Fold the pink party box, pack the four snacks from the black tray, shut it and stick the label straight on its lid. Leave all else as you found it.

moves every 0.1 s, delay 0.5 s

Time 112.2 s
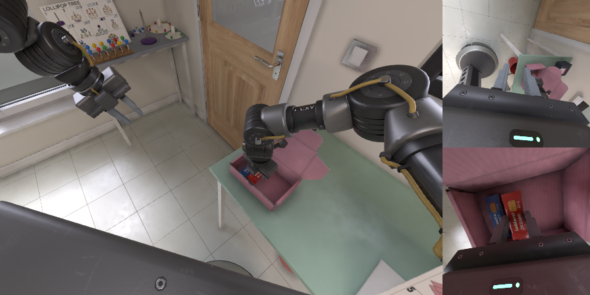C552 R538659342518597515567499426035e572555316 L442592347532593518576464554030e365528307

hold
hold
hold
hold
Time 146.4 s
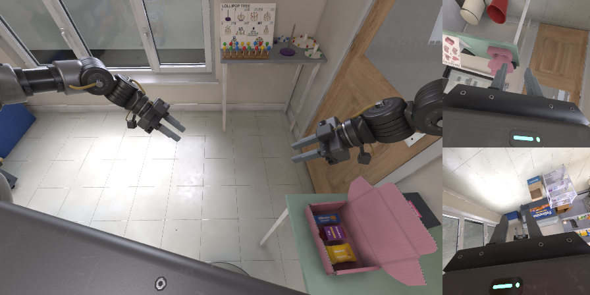C552 R553611332435574513480500402036e643551278 L468622357574564478521510597036e379553325

B501500508
R502500499 L502499500 B509500501
B522500499
B536500499
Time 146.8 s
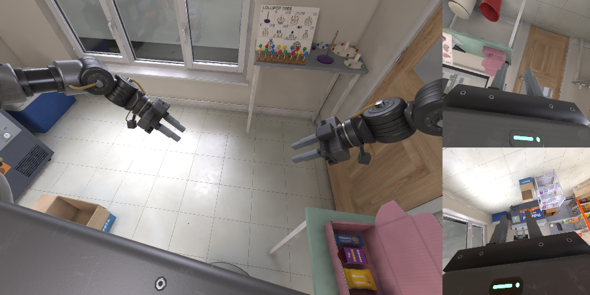C552 R553611332435575513480500402036e643551279 L468622357574564478521510597036e379553325

B548500500
B556500499
L501502504 B561500499
B560500499
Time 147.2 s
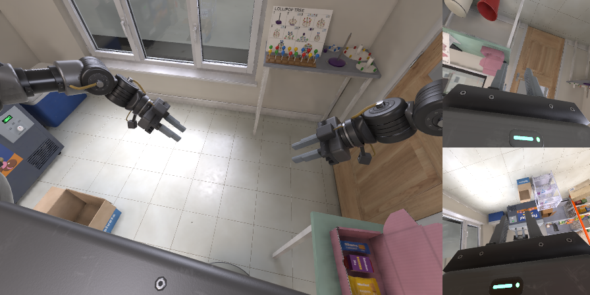C552 R554611332435574513480500402036e644551279 L469622357574564478521510597036e379553326

B555500499
B548500500
B536500500
B522500500
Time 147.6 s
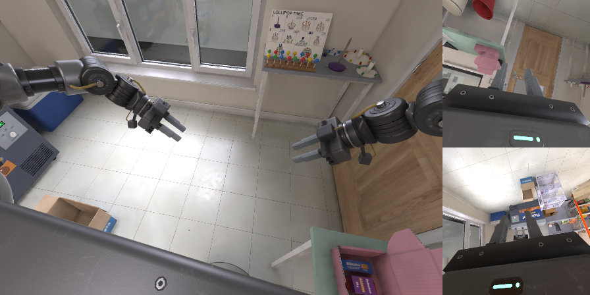C552 R554611331435574513480500402036e643551279 L469621357574564478521510597036e379553325

B509500499
B501500495
B499500487
B499500479
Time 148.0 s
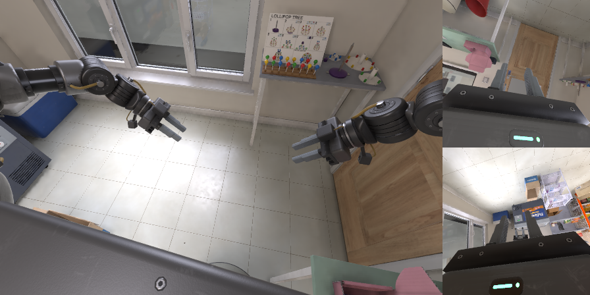C552 R554611331434574513480500402036e643551278 L469622357574564478521510597036e378553324

R503501501500501500500 B500500471
L503502504 B500500464
Le502496502 B500500457
B500500452
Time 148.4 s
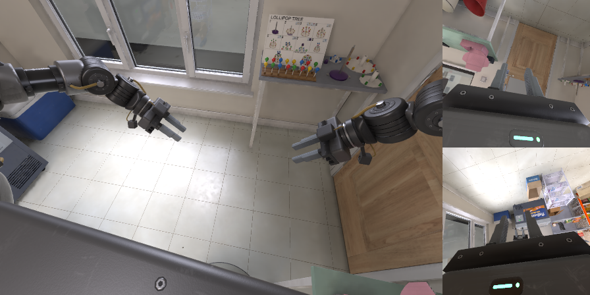C552 R554611331434574513480500402036e643550276 L469622357574564478521510597036e379553324

L500498497 B500500444
B500500438
R501500500 B500500433
L501500501 B500500428
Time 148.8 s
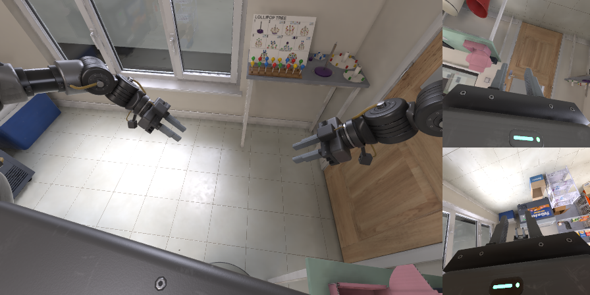C552 R554611331435575514480500402036e644551277 L469622357574564478521510597036e379553325

B500500425
B500500420
R501499498 L501499499 B500500416
B500500415
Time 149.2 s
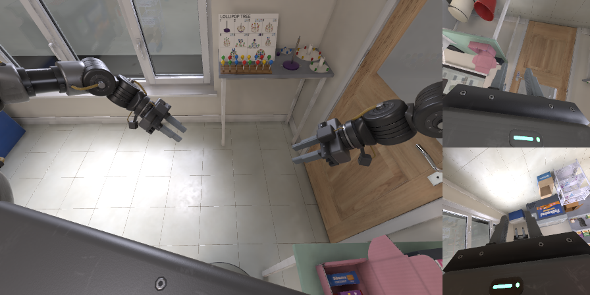C552 R554612331435575514480500402036e645551275 L469622358574564478521510597036e382553328

B500500412
B500500412
L500500499 B500500412
B500500410
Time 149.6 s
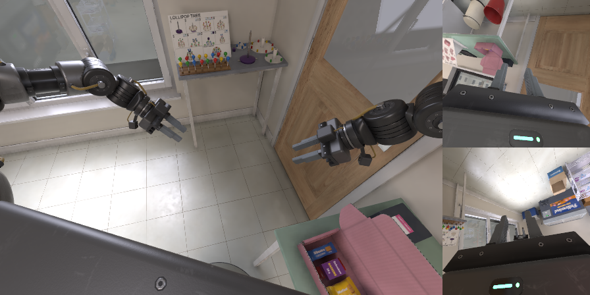C552 R554612331435575514480500402036e644551277 L469622357574564478521510597036e379553325

B500500411
B500500413
B500500416
B500500419
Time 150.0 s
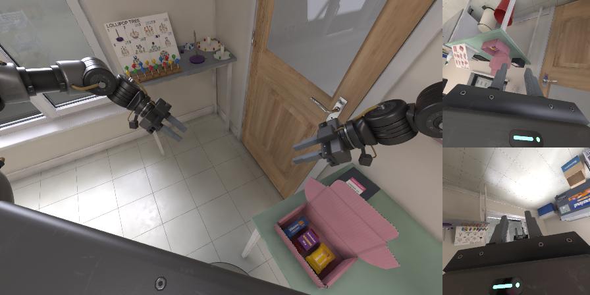C552 R554612331435574514480500402036e643551277 L469622358574564478521510597036e379553325

B500500423
B500500426
B500500430
B500500437
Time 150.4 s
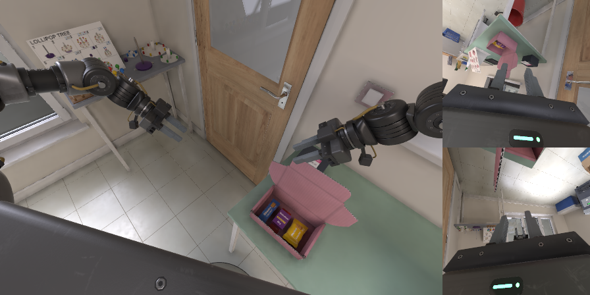C552 R554612331435574514480500402036e644551278 L469622357574564478521510597036e379553325

R499500500 L499500500 B500500443
B500500448
B500500454
B500500461
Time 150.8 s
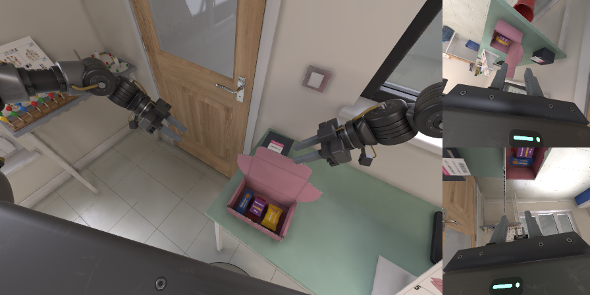C552 R554612331435574514480500402036e644551278 L469622357574564478521510597036e379553325

B500500469
L499500499 B500500476
R499500500 B500500484
R498500500 L498500499 B500500492
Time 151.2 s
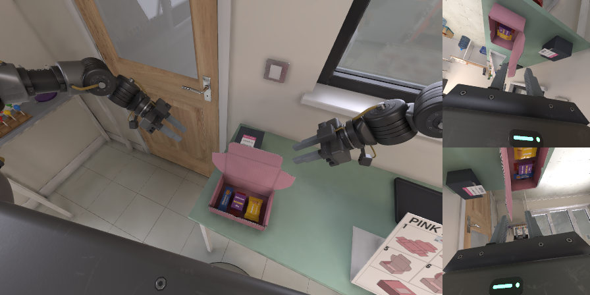C552 R554612331435574514480500402036e643551278 L469622358574564478521510597036e379553325

L498500500
hold
hold
hold
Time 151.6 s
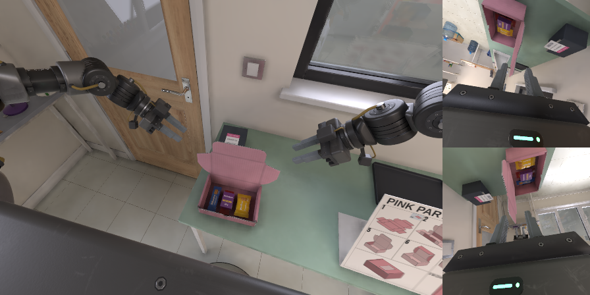C552 R554612331435574514480500402036e643551278 L469622358574564478521510597036e379553325

R501504500500500501500 L504501499500500499500
R502522504499501505500 L519509495498500491500
R503543509497501509500 L536516492496499482500
R505559513496501512500 L546519489494498474500
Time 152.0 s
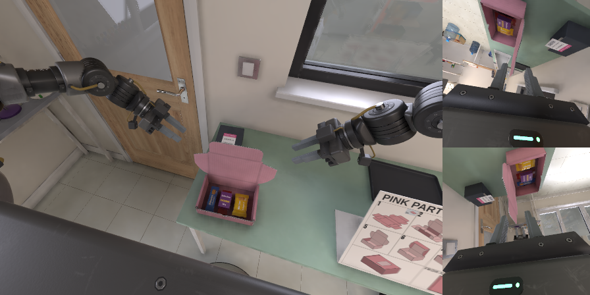C552 R554612331435574514480500402036e643551278 L469623357574564478521510597036e379553325

R504561514496501512500 L547515490493497470500
R492557512497502510500 L545511489493497471500
R478550510499502507500e479537513 L542508489495498476490
R470539507500501503500 L529504491497498485500
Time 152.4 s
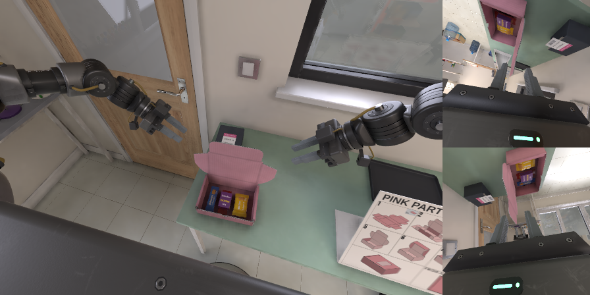C552 R554614332433573514479500402036e643553278 L471623357576562478521509597036e379554326

R470529505500500501490 L516502495499499493464
R479516503 L505501499
R488508501500500500466 L503500499
R497502501
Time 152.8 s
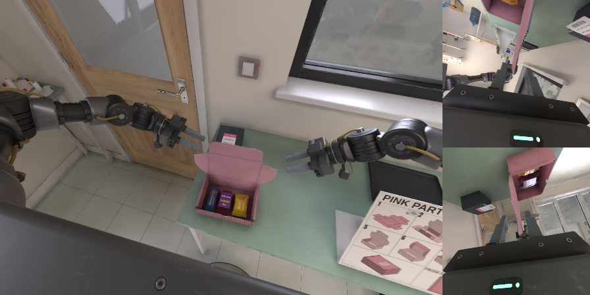C552 R554636336423563511479491403036e640570278 L488629353592530476522510597036e384573325

R500501500
hold
L501500499501500499500
L500500497509500497500
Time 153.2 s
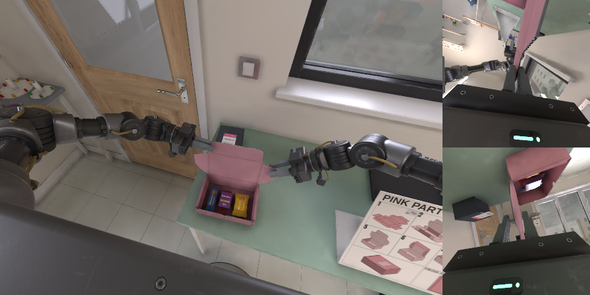C552 R545648338422561511479490403027e632579284 L496631351596518476522510597007e389582325

R499501500 L499500495519500495500
L499501491531500492500e491497495
L498502489539501491500
L498504489545501489500
